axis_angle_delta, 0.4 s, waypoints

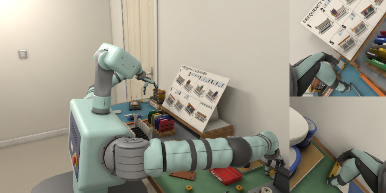R 731 -221 15, 0 0 -100, 100 -2 0, 51, tips 12 7 105, 17 70 105, 3 71 105. L 504 527 193, 0 0 -100, -99 16 0, 66, tips 13 0 105, 18 -79 105, 3 -79 105. Base. Camera -99 -732 658, 38 86 -33, 91 -42 -2

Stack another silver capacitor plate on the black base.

right position: -0.3 0.3 6.6; rotation: -0.16 0.12 -0.98 0.2; gripper: 3.6; thumb: 0.1 2.0 -0.2; index: 0.0 -1.3 -0.2; middle: 0.0 -0.7 -0.1
left position: 0.0 0.0 0.0; gripper: 6.6; thumb: 0.0 0.0 0.0; index: 0.0 0.0 0.0; middle: 0.0 0.0 0.0
base: 0.0 0.0 0.0
